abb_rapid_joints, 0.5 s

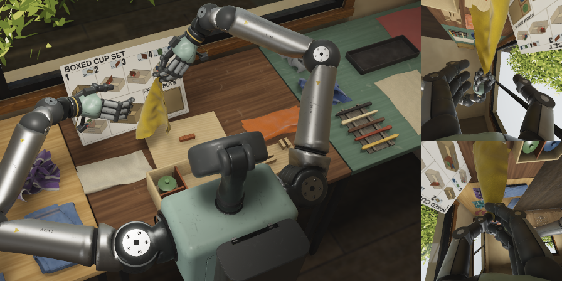R joints 135 31 -123 85 -30 59 -2, 587 -35 382, -3 67 -74, -100 -3 2, 0, tips 0 -7 145, 23 -3 145, 0 9 150, -23 -3 145. L joints 106 67 -90 111 -30 33 0, 563 115 367, 26 -89 -36, 96 28 0, 80, tips 0 50 145, 23 -48 147, 0 -48 147, -23 -47 147. Torso joints 613. Base. Camera -525 382 1554, 55 -30 -78, -42 -91 5
T_ROB_R: MoveAbsJ [135.4,30.7,-122.9,85.2,-30.4,58.8,-2.1], vmax, fine, tool0;
T_ROB_R: g_MoveTo 0.0;
T_ROB_R: Set_thumb [0.0,-6.9,145.3];
T_ROB_R: Set_index [23.0,-3.1,144.8];
T_ROB_R: Set_middle [0.0,9.4,149.7];
T_ROB_R: Set_ring [-23.0,-3.2,145.1];
T_ROB_L: MoveAbsJ [106.1,67.1,-89.5,111.4,-30.4,32.6,-0.4], vmax, fine, tool0;
T_ROB_L: g_MoveTo 79.9;
T_ROB_L: Set_thumb [0.0,49.7,144.8];
T_ROB_L: Set_index [23.0,-47.7,146.6];
T_ROB_L: Set_middle [0.0,-47.9,146.7];
T_ROB_L: Set_ring [-23.0,-47.4,146.6];
Set_torso [612.6];
Set_base [0.0,0.0,0.0];

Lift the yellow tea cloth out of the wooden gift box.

T_ROB_R: Set_thumb [0.0,2.3,141.7];
T_ROB_R: Set_index [23.0,-3.2,144.8];
T_ROB_R: Set_middle [0.0,-2.7,145.0];
T_ROB_R: Set_ring [-23.0,-3.2,145.0];
T_ROB_L: MoveAbsJ [106.0,66.9,-89.5,111.3,-30.3,32.4,-0.4], vmax, fine, tool0;
T_ROB_L: Set_thumb [0.0,49.1,145.5];
T_ROB_L: Set_index [23.0,-47.7,146.5];
T_ROB_L: Set_middle [0.0,-47.5,146.4];
T_ROB_L: Set_ring [-23.0,-47.7,146.0];
